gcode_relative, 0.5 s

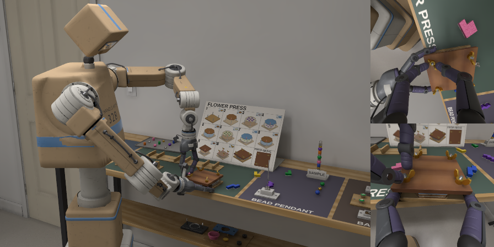R 406 133 11, 54 75 -37, 81 -59 -1, 118, tips 0 -68 146, 0 67 147. L 369 158 67, 0 0 -100, 69 72 0, 14, tips 0 15 146, 0 -15 147. Base. Camera 336 -1414 692, 1 97 -26, 100 -1 -1

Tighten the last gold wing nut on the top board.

T1 G91 G1 X0.0 Y0.0 Z0.0 A0.0 B0.0 C0.0 S102.6
T2 G91 G1 X-0.8 Y-0.4 Z-4.8 A0.0 B0.2 C13.8 S13.9
